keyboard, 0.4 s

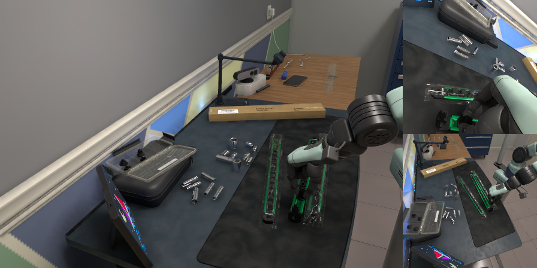R 205 482 601, 0 100 -1, -73 1 69, 3, tips 14 32 124, 16 55 126, 6 45 63, -10 42 56, -22 41 51. Camera 561, -3 47 88, 100 5 0

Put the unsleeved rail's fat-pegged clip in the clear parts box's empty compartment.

> r4 w1 x3
